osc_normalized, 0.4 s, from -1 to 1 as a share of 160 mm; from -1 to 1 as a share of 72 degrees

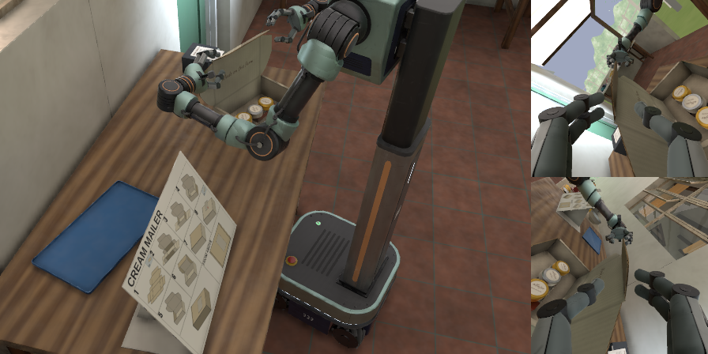R 440 -153 1049, 24 97 -8, 51 -6 86, 40, tips 0 -29 146, 12 28 147, -12 28 147. L 476 141 1050, 0 -100 -8, -50 7 -86, 39, tips 0 29 145, 12 -28 146, -12 -28 146. Base. Camera -346 1292 1944, 34 -63 -70, -85 -52 5

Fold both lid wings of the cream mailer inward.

[0.153, -0.376, -0.213, 0.029, 0.438, -0.019, 0.36, 0.000, 0.000, 0.000, 0.000, 0.000, 0.000, 0.000, 0.000, 0.000, 0.248, 0.326, -0.175, 0.073, 0.432, 0.017, 0.37, 0.000, 0.000, 0.000, 0.000, 0.000, 0.000, 0.000, 0.000, 0.000, 0.000, 0.000, 0.000]
